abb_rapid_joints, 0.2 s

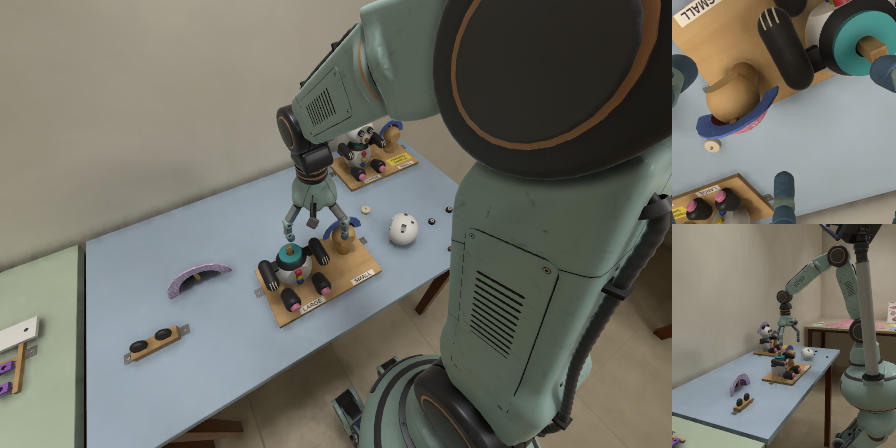R joints -2 5 116 -1 51 -28, 384 12 190, -1 -1 -100, 86 51 -2, 121, tips 0 -69 146, 59 34 146, -59 34 147. Torso joints 273. Base. Head -31 52. Camera 37 171 675, 53 -32 -79, -51 -86 0
MoveAbsJ [-2.2,5.4,116.2,-1.2,51.1,-28.0], vmax, fine, tool0;
g_MoveTo 121.1;
Set_thumb [0.0,-68.7,146.5];
Set_index [59.1,34.4,146.4];
Set_middle [-59.3,34.5,146.7];
Set_torso [272.7];
Set_base [0.0,0.0,0.0];
Set_head [-30.9,52.0];

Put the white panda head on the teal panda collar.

MoveAbsJ [2.8,5.4,117.2,-0.8,49.9,-17.7], vmax, fine, tool0;
g_MoveTo 121.7;
Set_thumb [0.0,-68.1,146.5];
Set_index [59.4,34.7,146.3];
Set_middle [-59.5,34.7,146.6];
